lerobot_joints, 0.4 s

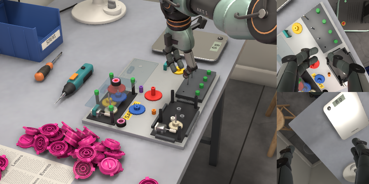R joints 57 -20 19 -11 -77 -70, 622 -18 216, 0 0 -100, 0 100 0, 126, tips 0 -75 146, 12 74 147, -12 74 147. L joints -17 22 101 29 -78 1, 344 313 99, 8 -14 -99, -100 3 -9, 21, tips 0 19 145, 12 -19 146, -12 -19 147. Torso joints 889. Base. Camera -415 923 735, 69 -43 -59, -55 -83 -4
{"right_j1.pos": 56.8, "right_j2.pos": -20.4, "right_j3.pos": 18.7, "right_j4.pos": -11.3, "right_j5.pos": -77.5, "right_j6.pos": -70.2, "right_grip.pos": 100, "right_thumb_x.pos": 0.0, "right_thumb_y.pos": -74.9, "right_thumb_z.pos": 145.6, "right_index_x.pos": 11.5, "right_index_y.pos": 73.6, "right_index_z.pos": 146.7, "right_middle_x.pos": -11.5, "right_middle_y.pos": 73.6, "right_middle_z.pos": 146.7, "left_j1.pos": -16.9, "left_j2.pos": 21.7, "left_j3.pos": 101.0, "left_j4.pos": 28.9, "left_j5.pos": -78.0, "left_j6.pos": 0.7, "left_grip.pos": 17, "left_thumb_x.pos": 0.0, "left_thumb_y.pos": 19.4, "left_thumb_z.pos": 145.5, "left_index_x.pos": 11.5, "left_index_y.pos": -18.6, "left_index_z.pos": 146.5, "left_middle_x.pos": -11.5, "left_middle_y.pos": -19.0, "left_middle_z.pos": 146.7, "t1.pos": 889.4, "forward.pos": 0.0, "left.pos": 0.0, "turn_left.pos": 0.0}

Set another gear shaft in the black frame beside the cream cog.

{"right_j1.pos": 56.7, "right_j2.pos": -20.4, "right_j3.pos": 19.0, "right_j4.pos": -11.4, "right_j5.pos": -77.6, "right_j6.pos": -70.2, "right_grip.pos": 100, "right_thumb_x.pos": 0.0, "right_thumb_y.pos": -74.9, "right_thumb_z.pos": 145.6, "right_index_x.pos": 11.5, "right_index_y.pos": 73.6, "right_index_z.pos": 146.8, "right_middle_x.pos": -11.5, "right_middle_y.pos": 73.6, "right_middle_z.pos": 146.8, "left_j1.pos": -10.5, "left_j2.pos": 12.9, "left_j3.pos": 95.0, "left_j4.pos": 19.5, "left_j5.pos": -82.7, "left_j6.pos": -25.8, "left_grip.pos": 16, "left_thumb_x.pos": 0.0, "left_thumb_y.pos": 19.6, "left_thumb_z.pos": 145.6, "left_index_x.pos": 11.5, "left_index_y.pos": -18.1, "left_index_z.pos": 146.6, "left_middle_x.pos": -11.5, "left_middle_y.pos": -18.6, "left_middle_z.pos": 146.8, "t1.pos": 889.4, "forward.pos": 0.1, "left.pos": 0.0, "turn_left.pos": 0.0}
